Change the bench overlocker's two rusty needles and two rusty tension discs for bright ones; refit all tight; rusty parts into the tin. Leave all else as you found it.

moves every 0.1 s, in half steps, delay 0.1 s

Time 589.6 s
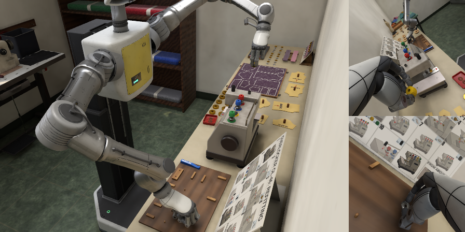C533 R501720414506600498590494457006t517536622i518568624m507547579r489544570e422605404 L590641573500600500532500595013t516465634i526433635m507439635r489453560e545571658

Rt501506498i501493498m500500497r500500497 Lt495487496
Rt501507498m500500497r500500497 Lt495488496
Rt501508498i501492497m500500497r500501497 Lt495488496
Rt500509497m500500497 Lt495488496
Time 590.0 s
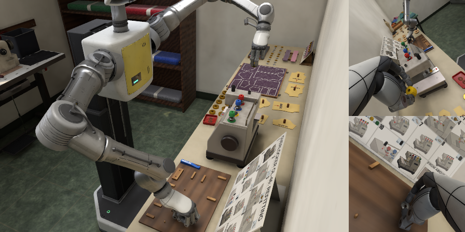C533 R501720414506600498590494457006t517536622i518567624m507547575r489544566e422605405 L590640573500600500532500595013t516465634i526433635m507439635r489453560e545571658

R499498502t501510497i502491496m500500497r500501498 Lt495487496
R499490502t501510497i502490496m500500497r500501497 Lt495487496
R498480501501500502500t501511496i502489495m500500497e490498501 Lt495487496
R498472501501500504500t501512496m500501497r500501498 Lt495488496
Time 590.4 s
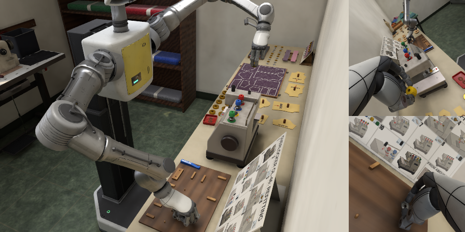C533 R501718414505600498590494457005t517536623i519567624m507547571r489545563e420604405 L590641573500600500532500595013t516465634i526433635m507439635r489453560e545571658

R498464501504500505500t501512496r499501498 Lt495488496
R500460500504500507500t501512496 Lt495488496
R502468499504500507500t501511496 Lt495487497
R500484500t501511496m500500499 Lt495487497
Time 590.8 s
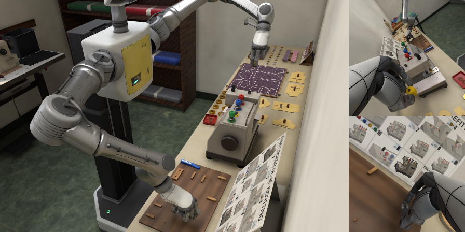C533 R501711414501600500590499457006t517536623i519567624m507548569r489546561e420598405 L590640573500600500532500595013t516466634i526433635m507439635r489453560e545571658

Rt501511496 Lt495487496
Rt501511496 Lt495487496
Rt501512496 Lt495487496
R501480504t501512496 Lt495488496
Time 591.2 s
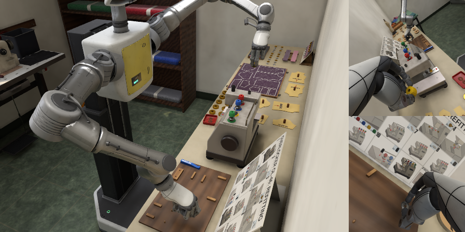C533 R501710414500600501590500457006t517536623i519567624m507548568r488546561e420597405 L590640573500600500532500595013t516465634i526433635m507439635r489453560e545571658

R506448509t501511496 Lt495488496i499508498
R509418512t501511496 Lt495488496
R512396513t501511496 Lt495487496
R513386517t501512496 Lt495487496
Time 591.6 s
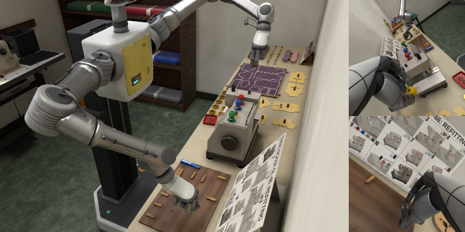C533 R502698416500600500590500457006t517536623i519567624m507548568r488546561e415589407 L590641573500600500532500595013t516466634i526434635m507439635r489453560e545571658

R515382517500500500500t501512496 Lt495487496
R518384520t501512496 Lt495487496
R521386525t501511495e489464511 Lt495487496
R528394540t501511495 Lt495487496
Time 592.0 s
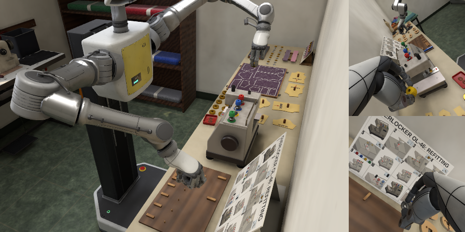C533 R506673419500600500590500457006t517536623i519567624m507548568r488546561e408581410 L590640573500600500532500595013t516466634i526434635m507439635r489453560e545571658

R537406558t501511495 Lt495487496
R545430575t501511496 Lt495487496
R553452589t501511496 Lt495487496
R556472599t501511496e608474508 Lt495487496
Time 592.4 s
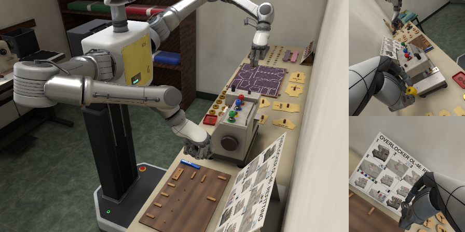C533 R515655433500600500590500457006t517536622i519567624m507548568r488546561e419575411 L590640573500600500532500595013t516466634i526434635m507439635r489453560e545571658

R557486603t501511496e620474515 Lt495487496
R558492605t501511496e624480522 Lt495487496
R556494605t501511496e627484532 Lt495487496
R555494603t501511496 Lt495487496
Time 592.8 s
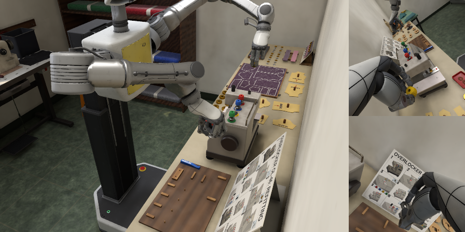C533 R528652455500600500590500457006t517536622i519567624m507548568r488546561e444570415 L590641573500600500532500595013t516466634i526434635m507439635r489453560e545571658

R557492603t501511496 Lt495487496
R555494601t501511496 Lt495487496i498507497
R555494601t501511496 Lt495487496
R554496599t501511496e604492571 Lt495487496
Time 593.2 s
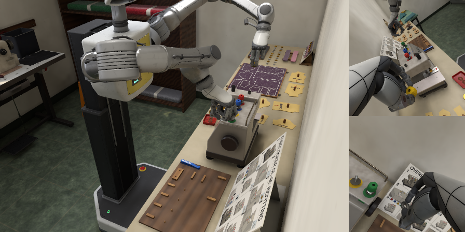C533 R541651477499600500590500457006t517536622i519567624m507548568r488546561e469568426 L590641574500600500532500595013t516466634i526434635m507439635r489453560e545571658

R551494596t501511496 Lt495487496
R543500582t501511496 Lt495487496
R530510558t501511496 Lt495487496
R521518538t501511496 Lt495487496
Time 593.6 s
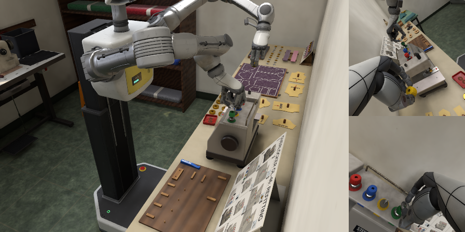C533 R552651497499600500590501457006t517536622i519567624m507548568r488546561e486568440 L590641574500600500532500595013t516466634i526433634m507439635r489453560e545571658

R516524529t501511496 Lt495487496
R510520520t501511496 Lt495487496
R503510510t501511496 Lt495487496
R499500502t501511496 Lt495487496
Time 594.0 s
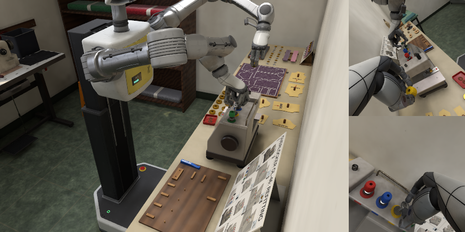C533 R555655503500600500590500457006t517536622i519567624m507548568r488546561e491570444 L590641574500600500532500595013t516466634i526433634m507439635r489453560e545571658

Rt501511496 Lt495487496
Rt501511496 Lt495487496
Rt501511496 Lt495487496
Rt501511496 Lt495487496
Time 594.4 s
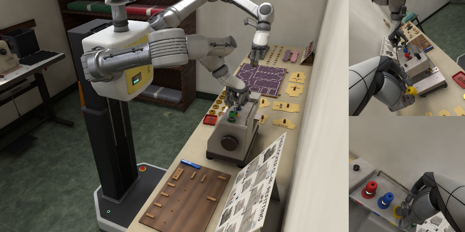C533 R556655503500600500590500457006t517536622i519567624m507548568r488546561e491570444 L590641574500600500532500595013t516466634i526433634m507439635r489453560e545571658

R497498497t501511496 Lt495487496
Rt501511496 Lt495487496
Rt501511496 Lt495487496
Rt501511496 Lt495487496
Rt501511496 Lt495487496
Rt501511496 Lt495487496
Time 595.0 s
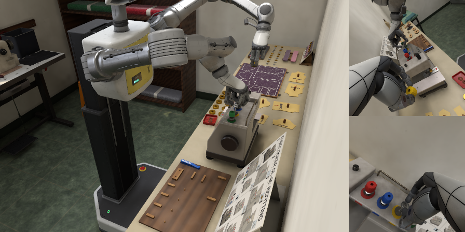C533 R555655502500600500590500457006t517536622i519567624m507548568r488546561e491570444 L590641574500600500532500595013t516466634i526433634m507439635r489453560e545571658

R496502499 Lt495487496
R494504502 Lt495487496
Lt495487496
R496502501 Lt495487496
R498500499 Lt495487496
